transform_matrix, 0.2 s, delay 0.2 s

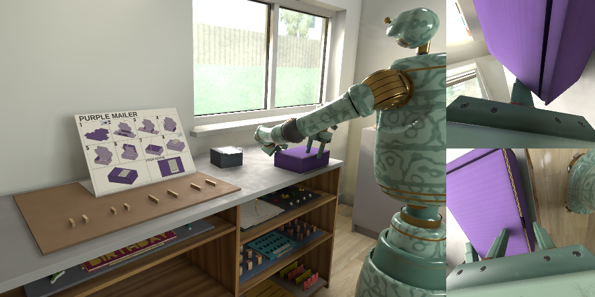R 484 -1 81, 21 2 -98, -97 -7 -21, 52. L 650 55 65, 25 -81 -53, 24 59 -77, 0. Base. Camera -396 1175 440, 79 -57 -23, -59 -81 1
right matrix: 0.075 -0.975 0.210 0.484 -0.997 -0.073 0.020 -0.001 -0.004 -0.211 -0.977 0.081; gripper: 0.052
left matrix: -0.937 0.239 0.253 0.650 -0.068 0.587 -0.806 0.055 -0.342 -0.773 -0.534 0.065; gripper: 0.000
base: 0.000 0.000 0.000

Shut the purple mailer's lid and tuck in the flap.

right matrix: 0.075 -0.979 0.187 0.484 -0.997 -0.074 0.016 -0.002 -0.002 -0.188 -0.982 0.092; gripper: 0.051
left matrix: -0.921 0.279 0.271 0.652 -0.048 0.612 -0.790 0.105 -0.386 -0.740 -0.551 0.090; gripper: 0.026
